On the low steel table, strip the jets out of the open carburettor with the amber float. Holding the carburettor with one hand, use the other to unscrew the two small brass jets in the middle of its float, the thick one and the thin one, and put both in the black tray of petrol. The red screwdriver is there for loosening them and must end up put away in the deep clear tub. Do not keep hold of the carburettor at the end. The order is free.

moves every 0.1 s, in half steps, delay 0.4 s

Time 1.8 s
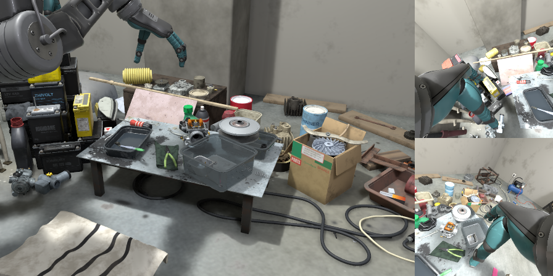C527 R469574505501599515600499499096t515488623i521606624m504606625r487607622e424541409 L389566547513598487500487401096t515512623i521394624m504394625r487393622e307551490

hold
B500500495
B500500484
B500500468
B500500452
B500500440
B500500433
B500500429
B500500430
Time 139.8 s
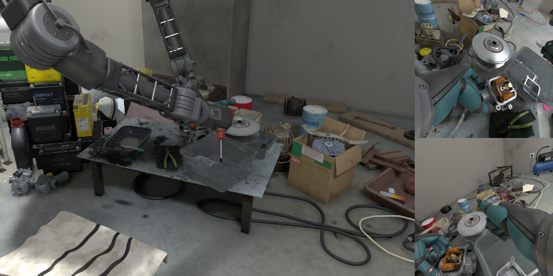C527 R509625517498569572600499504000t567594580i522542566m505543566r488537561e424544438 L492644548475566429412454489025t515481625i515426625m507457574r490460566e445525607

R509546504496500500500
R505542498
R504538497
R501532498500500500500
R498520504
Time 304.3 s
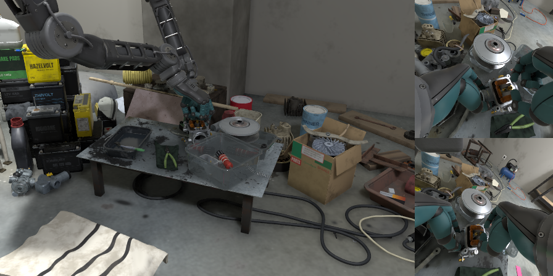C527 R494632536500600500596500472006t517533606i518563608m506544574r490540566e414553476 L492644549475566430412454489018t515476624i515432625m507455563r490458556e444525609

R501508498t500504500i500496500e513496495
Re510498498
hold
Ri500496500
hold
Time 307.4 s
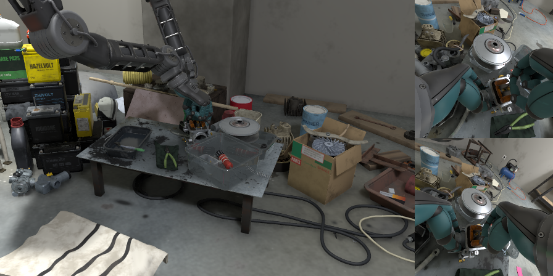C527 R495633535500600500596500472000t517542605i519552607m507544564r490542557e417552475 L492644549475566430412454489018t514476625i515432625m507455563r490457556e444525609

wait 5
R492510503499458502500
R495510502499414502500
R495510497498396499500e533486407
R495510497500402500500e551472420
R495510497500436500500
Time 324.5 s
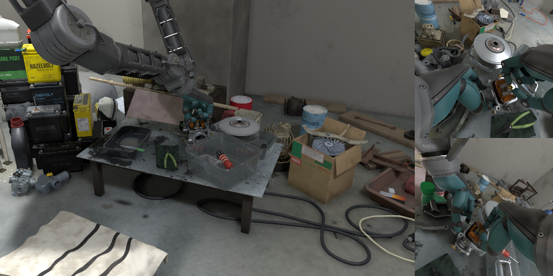C527 R495634535500600500589500545004t518533607i518561608m507544574r490540566e426547455 L492644549475566430412454489018t515477624i515432625m507455563r490457556e444525609

R492500503500570500500
R496498503500572500500
R498498504500572500500
R497500501498568499500
R497500501498542499500
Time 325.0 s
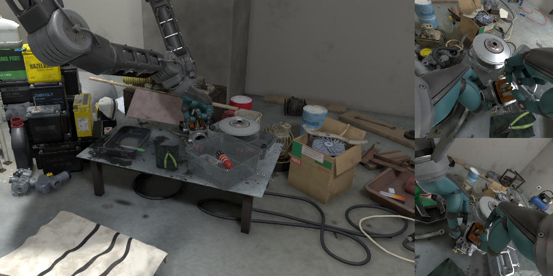C527 R494634535500600500599500513005t518533607i518561608m507544574r490540566e421550462 L492644549475566429412454489018t515477624i515432625m507455563r490457556e444525609

hold
hold
R500500496500500500500
hold
R500500500
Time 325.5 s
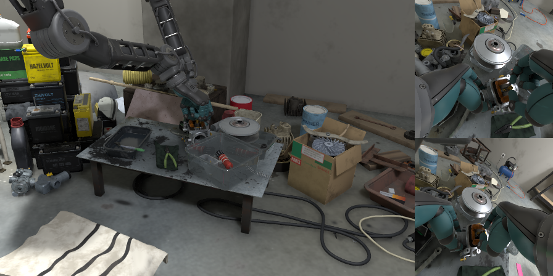C527 R493633536500600500595500469005t518533607i518561608m507544574r490540566e418551475 L492644549475566430412454489018t515477624i515432625m507455563r490457556e444525609

R501500498
hold
hold
hold
Rt500505500i501495500
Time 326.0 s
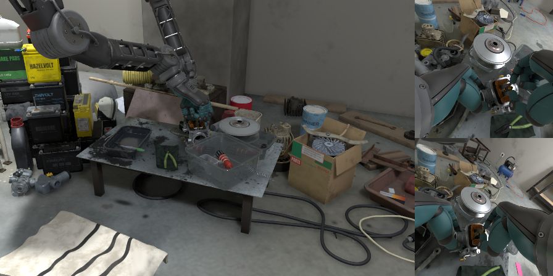C527 R493633535500600500595500469005t518533607i518561608m507544574r490540566e418552475 L492644549475566430412454489018t515477624i515432625m507455563r490457556e444525609

hold
Ri501495500
Ri500495500
Ri500495500
Rt500501500i501495500
Rt501501497i501497497m500500499
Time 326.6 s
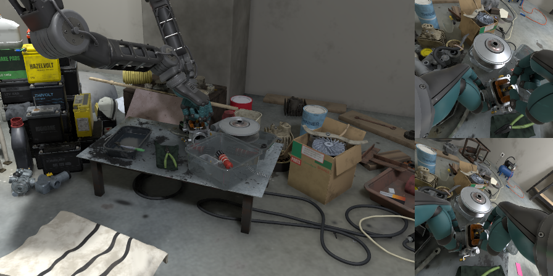C527 R493634535500600500595500469000t518537607i519557608m507544574r490540566e418552475 L492644549475566430412454489018t515477624i515432625m507455563r490457556e444525609

Rm500500498r500500498
R498504499t500505497i500495497m500500497r500500497
R495506502m500500497
R494508504m500500497r500500497
R493510501t501506498i501494498m500500497
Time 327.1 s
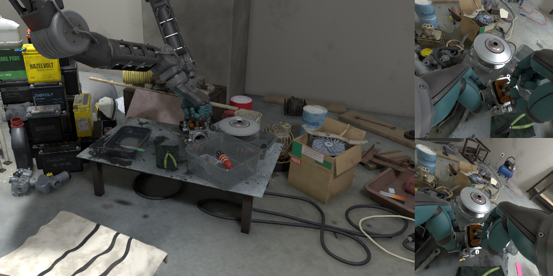C527 R494633535500600500595500469000t518537606i519553608m507544574r490540566e418552475 L492644549475566430412454489018t515477624i515432625m507455563r490457556e444525609

Rt501507497i501493497m500500497r500501498
Ri501492497r500501498
hold
R492510498499484502500t501509496i502491496m500500498r500501498e506500483
R492510498499458502500e509500455
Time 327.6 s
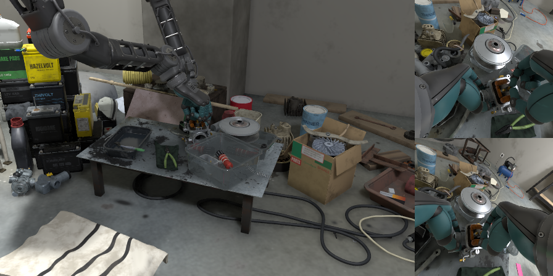C527 R494634536500600500595500469000t518538606i519553607m507544569r490540561e418552475 L492644549475566430412454489018t514477624i515432625m507455563r490457556e444525609

R493512496500436500500t501510495i502490495m500500498r500501498e510500438
R494512499500428500500i499489493m500500498e516494436
R495510497499428502500e526486439
R496510494497428501500t503511495i502487492m500501498r500500499e536480446
R496510494500444500500
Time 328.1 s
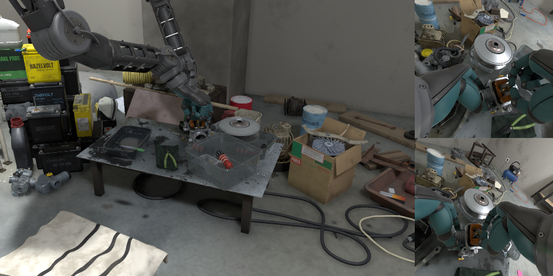C527 R494634536500600500599500488000t517538606i523553608m507544566r490542559e419551467 L492644549475566430412454488018t514476624i515432625m507455563r490457556e444525609

R494510495500472500500
R494510495499492502500r500501499
hold
hold
R494512495t502514493i503484489
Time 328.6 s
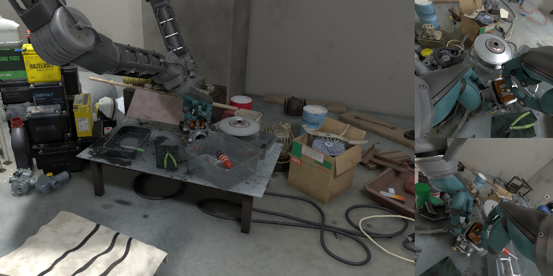C527 R495634536501600500590499543000t518538605i520554609m507545563r490543557e426548456 L492644549475566430412454489018t515476624i515432625m507455563r490457556e444525609

R492514494t502515492i503483488
Rr500499500
Rt503516492i504482487
hold
Rt503517491i504481486
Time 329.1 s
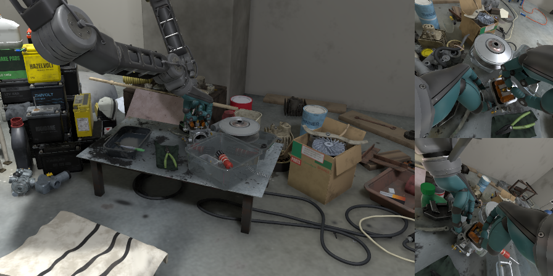C527 R495634537501600501590499545000t518538605i519554609m507545563r490544556e426547456 L492644549475566430412454488018t514476624i515432625m507455563r490457556e444525609

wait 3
R493514492497476501500
R493514492497450501500
R493514492499440502500
R493514492499444502500
R493514492499466502500i505481485m500500499r500501499
R493514492497486501500
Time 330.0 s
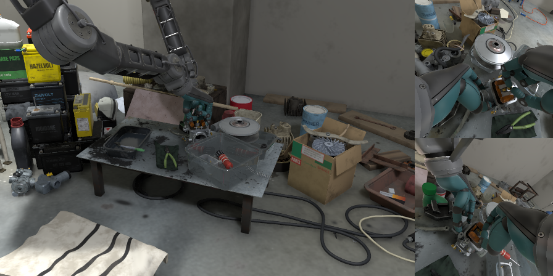C527 R495634537501600500584499555000t518538605i519554609m507545563r490543556e430544454 L492644550475566430412454488018t514476624i515432625m507455563r490457556e444525609

hold
hold
R493514492499486502500
R493514492499472502500
R495514493497466501500e541462520
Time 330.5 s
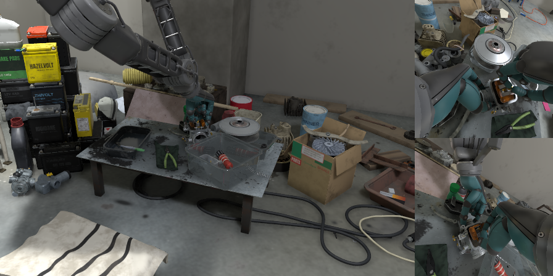C527 R495634537501600501562499578000t519538605i519554608m507545563r490544555e439538452 L492644549475566430412454489018t514476624i515432625m507455563r490457556e444525609

R495514493497466501500e525478521
R495512491497466501500t502516492e503500517
R495512493497464501500
R495512493499468502500
R493512492500480500500
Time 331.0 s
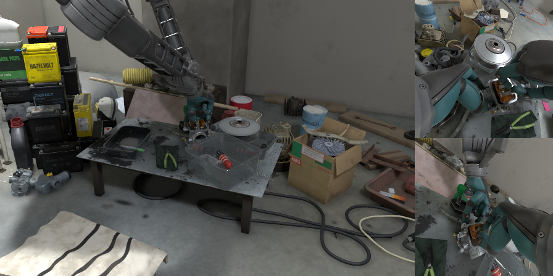C527 R495634537501600501546499589000t519538605i519554608m507545562r490544555e446531455 L492644549475566430412454489018t515476624i515432625m507455563r490457556e444525609

R493512492
hold
Rt500516492i505480484
hold
R495506493
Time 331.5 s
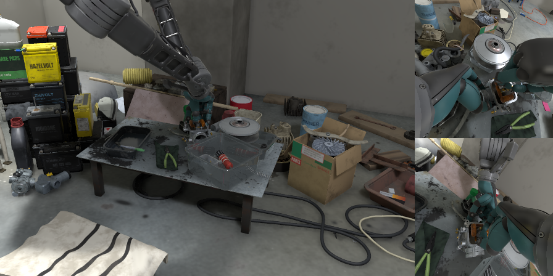C527 R495634537501600501524499597000t520538605i519554608m507545562r490544555e445533457 L492644549475566430412454489018t515476624i515432625m507455563r490457556e444525609

R496502494
R498498495
R500496496
hold
hold
hold
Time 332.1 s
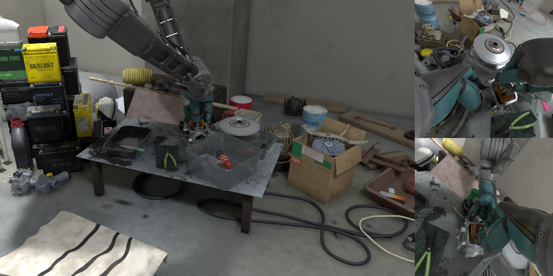C527 R495633536501600501524499597000t520538606i519553608m507545562r490544555e445532457 L492644549475566429412454489018t515477624i515432625m507455563r490457556e444525609

R503500499
R501502498t499513493i504485488
Rt499505498i501494496
Rt500499500i500501500
Rt500496500i499503500
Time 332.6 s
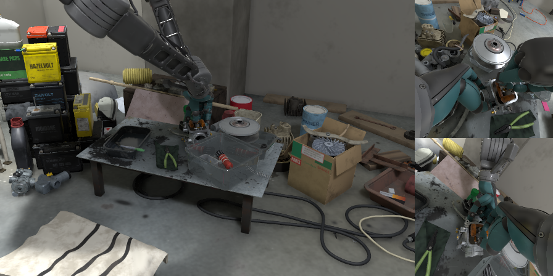C527 R495633536500600500523500597000t520538607i519553609m507545562r490544555e445532456 L492644549475566429412454489018t516477624i515432625m507455563r490457556e444525609

Rt501494502i500505500
Rt499495500i499509499m500499505r500498504
Rt498498500m500498507r500497506
Rt498500499i499503500m500499508r500498507
R500500500500502500500m499500506r500499506
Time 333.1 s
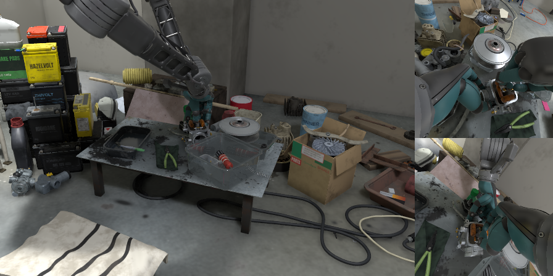C527 R495633536501600500523500597000t520536607i519555609m507545562r490544555e445532456 L492644549475566430412454489018t515477624i515432625m507455563r490457556e444525609

R500500500500516500500i500498500m499500505r500499505
R501500498500530500500m500500502
R501500498500536500500m500500502e501496485
R498500499500538500500
R495500502502540501500
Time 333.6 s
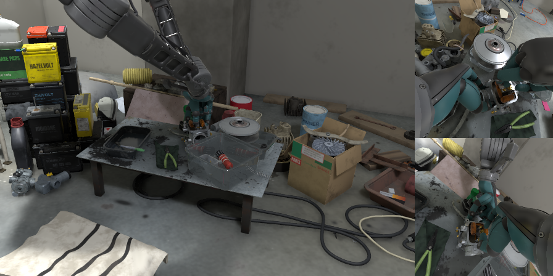C527 R495633536500600500525500597005t518533607i518562608m506543572r490541564e445532456 L492644549475566430412454489018t515477624i515432625m507455563r490457556e444525609

R497500501502542501500
R500502500500544500500
R501500498498552499500
R501500498498564499500
R498500499499574497500e437546529
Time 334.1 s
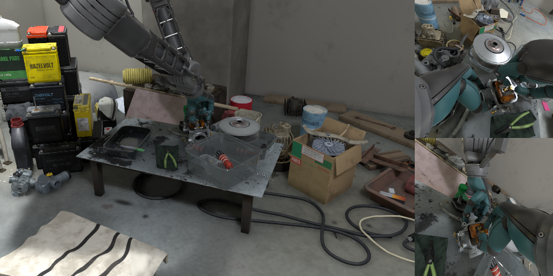C527 R495633536500600500556500583004t518533607i518561608m506543574r490540566e440536452 L492644549475566429412454489018t515477624i515432625m507455563r490457556e444525609

R496500498499576497500
R498498499499576497500e460528549
R498500499501576498500
R498498499501574498500
R497500501498574499500
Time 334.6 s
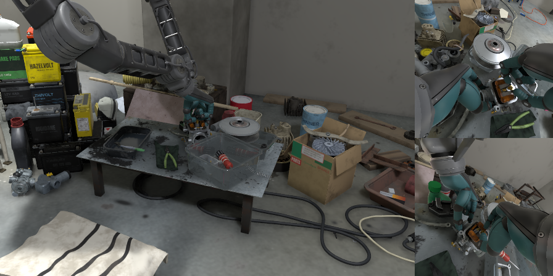C527 R494634535500600500591500540004t518533607i518561608m506543574r490540566e425548457 L492644549475566430412454489018t515477624i515432625m507455563r490457556e444525609

R497500501497556501500
R498500504498526499500
hold
R499500497
Ri500499500
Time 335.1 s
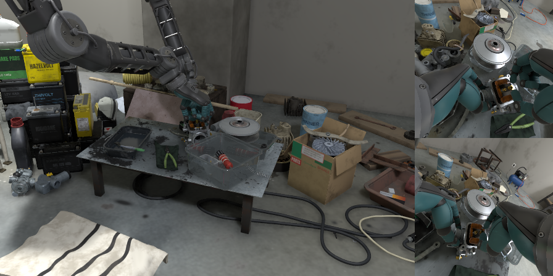C527 R494633535500600500597500474004t518533607i518561608m506543574r490540566e418552473 L492644549475566429412454489018t515476624i515432625m507455563r490457556e444525609

Rt500504500i501495500
hold
Rt500504500i501495500
Ri500495500
Ri500495500
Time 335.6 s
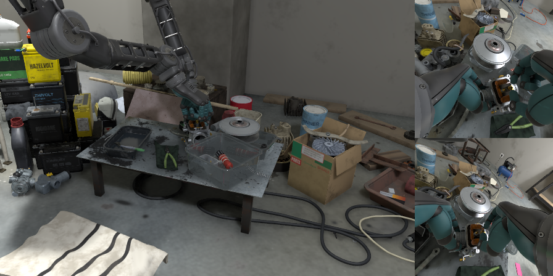C527 R493633535501600499595499468004t518533607i518561608m506543574r490540566e418552475 L492644549475566429412454489018t515477624i515432625m507455563r490457556e444525609

R501500498t500502500i500499500 Lt501491499i502510498
Rt500502499
Rt500504499
R496504498t500503498i501494497
R496510500m500500498r500501498
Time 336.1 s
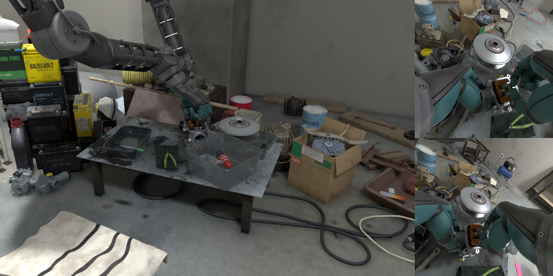C527 R493633535501600499595499469000t518538607i519554609m506543574r490540566e418552475 L492644549475566430412454489018t515477624i515432625m507455563r490457556e444525609

R495512497
Ri501495498m500500497r500501498
R492510498501478503500e506500474
R493512496499442502500r500500499e514498440
R494512495499418502500
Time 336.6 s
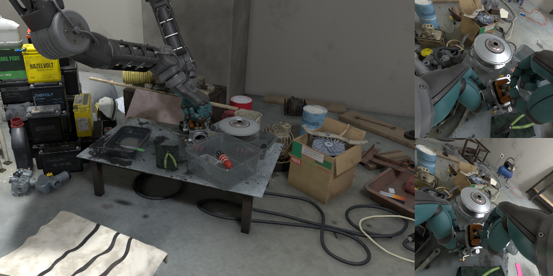C527 R494634535501600500595499469000t518538606i519554608m506543573r490540565e418552475 L492644549475566430412454488018t515476625i515432625m507455563r490457556e444525609

R494512495499410502500
R495510497499408502500
R494510499499406502500e563458444
R495510497499418502500e571448461
R496510496499436502500e565450481
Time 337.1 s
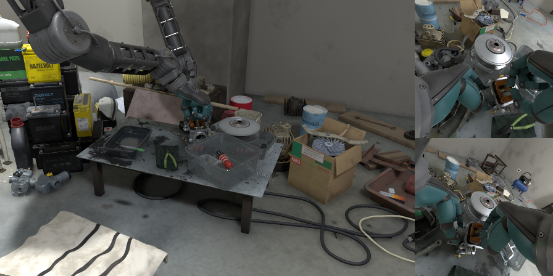C527 R494634536501600500599499511000t518538605i519554608m506543571r490541563e422550461 L492644549475566430412454488018t514476625i515432625m507455563r490457556e444525609

R493510496501448503500e560452496
R490510497501452503500e562446506
R492510494499458502500e555450516
R495510493497462501500e539462520
R495510493497466501500
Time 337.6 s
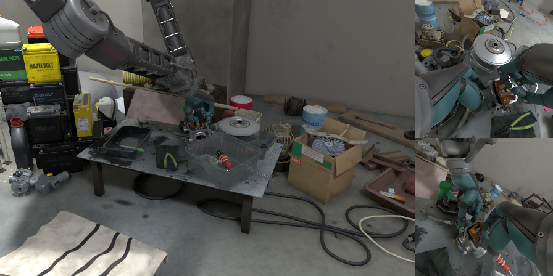C527 R495634536501600500568500573000t518538605i519554608m506543571r490541563e438538452 L493644549475566430412454488018t515476625i515432625m507455563r490457556e444525609

R495510493500468500500
R495510493500468500500i501493497m500500499r500500499
R495510491500470500500
hold
hold
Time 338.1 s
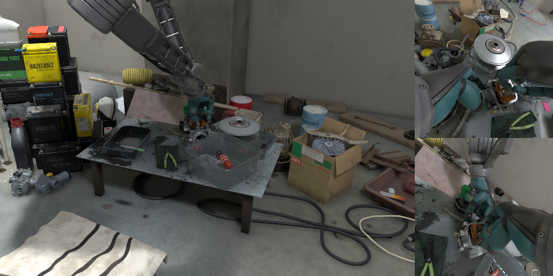C527 R495634537500600500539500592000t518538605i519554608m506543571r490541563e448529456 L492644549475566430412454488018t515476625i515432625m507455563r490457556e444525609

R496510494497498501500
hold
hold
hold
Lt502491498i501509498
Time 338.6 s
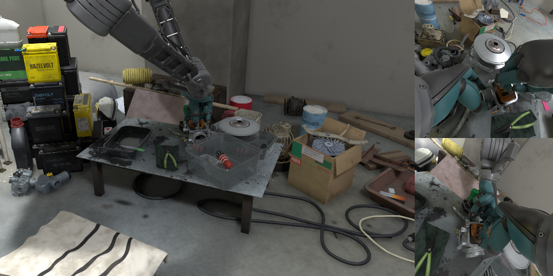C527 R495634537500600501524499597000t518538605i519554608m506543570r490541562e446531457 L492644549475566430412454489018t515477625i515432625m507455563r490457556e444525609

hold
R495510491
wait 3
R500504491
R502500492
R504496493
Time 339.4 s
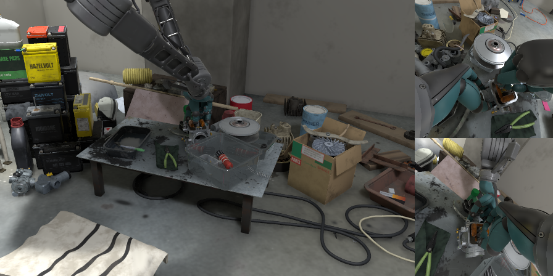C527 R495634537500600501523499597000t518538605i519554608m506543570r490541562e446531457 L492644549475566430412454489018t515477625i515432625m507455563r490457556e444525609

R504494496
Rt501505498i501494496m500500499r500500499
hold
Rt501507497i501493496
hold
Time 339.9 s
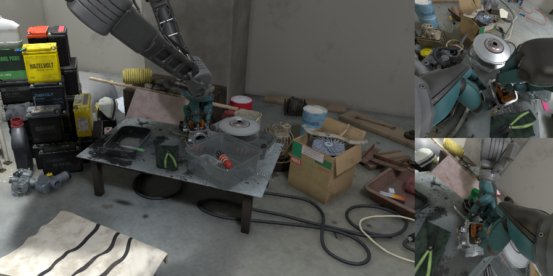C527 R495633536500600500523500597000t518537606i519553608m506543570r490541562e446531457 L492644548475566429412454489018t516477625i515432625m507455563r490457556e444525609

Rt501509496i501492495m500501499
R501502498t501509495i502491494r500501499
R500504500t501507496i502493495m500500499
R498504499t500502499i501497499m500499500r500499500
Rt500499500i500501500m500499501r500499501
Rt500496500i499503500
Rt500494500i499506500
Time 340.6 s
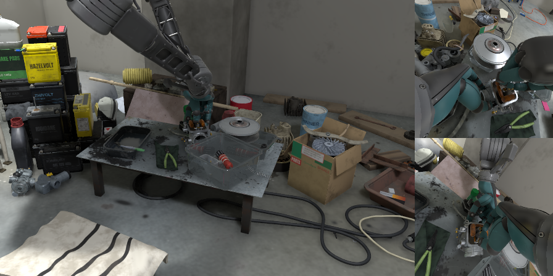C527 R495633536500600500523500597000t518538607i519553608m506544568r490541561e446531457 L492644549475566430412454489018t516477625i515433625m507455563r490457556e444525609

Ri499509500m500500502r500500502
Rt499498500i499507500m500500504r500500503
Ri499503500r500500504
R500500500500502500500m500501503
R500500500500514500500i500499500
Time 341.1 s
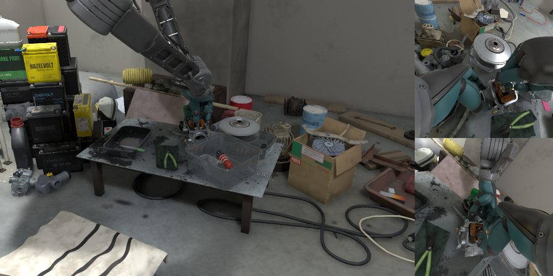C527 R495633536500600500523500597002t519533607i519557608m506543569r490541561e446531457 L492644549475566430412454489018t516477625i515432625m507455563r490457556e444525609

R501500498500526500500
R501500498500530500500i500499500m500500501
R499500497500532500500e504494488
R498500499500532500500
R496502500500536500500
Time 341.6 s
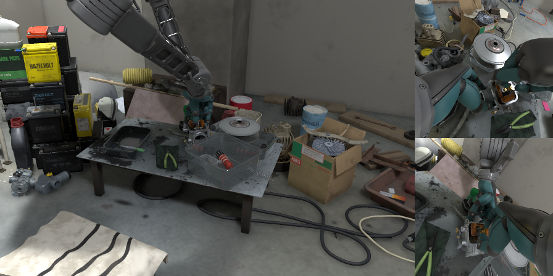C527 R495634536500600500530500595005t518532607i518562608m506544573r490541566e448529456 L492644549475566430412454489018t516477625i515432625m507455563r490457556e444525609

R497500501500542500500
R501500498501548498500
R504500497501550498500
R501500498501560498500
R498500499498576499500e436548531
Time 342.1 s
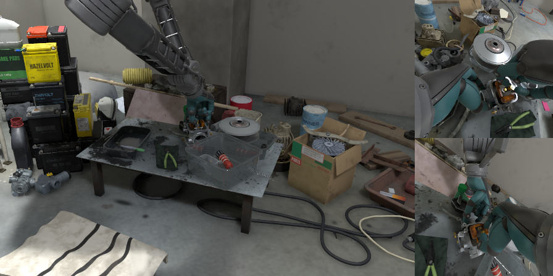C527 R494634536500600500557500582005t518532607i518561608m506543574r490541566e442535452 L492644549475566430412454489018t515477625i515432625m507455563r490457556e444525609

R496500498498588499500e448540546
R497498501499590497500
R498498499499590497500 Lt500490498
R497498501499590497500e476510584
R497498501498564499500
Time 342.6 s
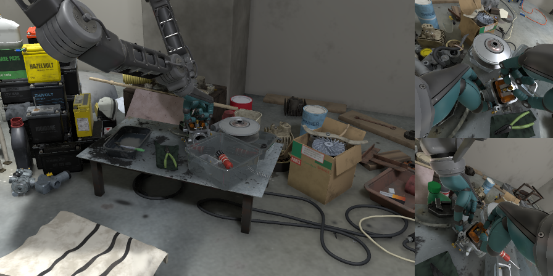C527 R494634535499600500593501537005t518532607i518561608m506543574r490541566e426547457 L492644549475566429412454489018t516477625i515432625m507455563r490457556e444525609

R499498502498528499500
hold
hold
hold
R499502502
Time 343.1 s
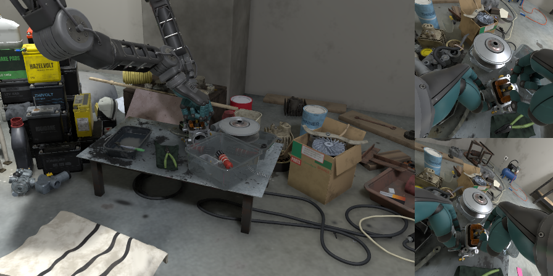C527 R493633535500600500595500469005t518532607i518561608m506543574r490541566e421551473 L492644549475566430412454489018t515477625i515432625m507455563r490457556e444525609

hold
hold
Rt500505500i501495500
hold
Ri501495500
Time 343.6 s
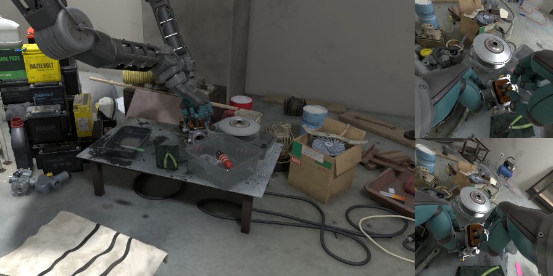C527 R493633535500600499595500468005t518532607i518561608m506543574r490541566e421551473 L492644549475566429412454489018t515477625i515432625m507455563r490457556e444525609

Ri500495500
Ri500495500
Rt500501499i500495499
Rt500502499i500500499
Rt500503498i501496497m500500499
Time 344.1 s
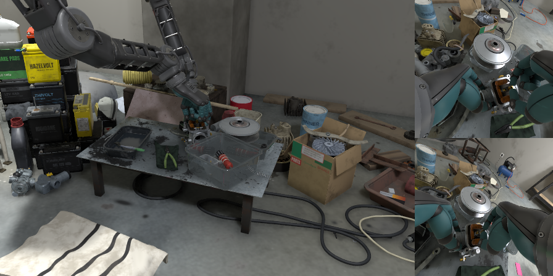C527 R493633535500600499595500468000t518537607i519556608m506544574r490541566e421551473 L492644549475566429412454489018t515477625i515432625m507455563r490457556e444525609

Rm500500498r500500498
Rt501503498i501495498m500500497
Rt501504498i501494498r500500497
Rt501505497i501494497m500500498
Rt501506497m500500498r500500498 Lt503491498
